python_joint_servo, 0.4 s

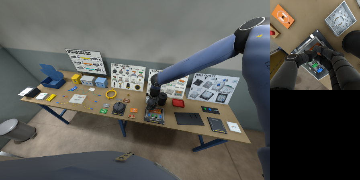R joints 103 7 -134 110 -47 -2 -136, 623 22 79, 0 -1 -100, 80 -60 1, 0, tips 0 -4 172, 15 4 176, -15 5 176. Torso joints 885. Base. Camera 134 21 850, 64 22 -74, 32 -95 0
arm.servo_j([1.790, 0.126, -2.346, 1.915, -0.813, -0.029, -2.380])
arm.gripper.move(0.000)
arm.move_thumb(0.000, -0.004, 0.172)
arm.move_index(0.015, 0.004, 0.176)
arm.move_middle(-0.015, 0.005, 0.176)
torso.move(0.885)
base.move(0.000, 0.000, 0.000)

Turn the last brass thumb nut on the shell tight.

arm.servo_j([1.801, 0.092, -2.403, 1.901, -0.747, -0.017, -2.519])
arm.move_thumb(0.000, -0.009, 0.175)
arm.move_index(0.015, 0.008, 0.178)
arm.move_middle(-0.015, 0.009, 0.178)
torso.move(0.884)
